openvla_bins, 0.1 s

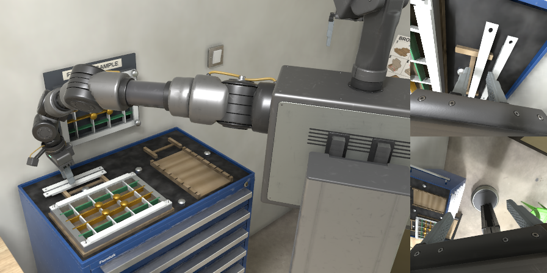R 427 -274 1237, -3 87 49, 96 15 -22, 110. L -451 134 1380, 13 79 60, -66 -38 65, 34. Base. Camera 850, 3 -87 -49

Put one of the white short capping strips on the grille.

128 128 128 128 128 128 255 128 131 130 128 128 128 78 128 128 128
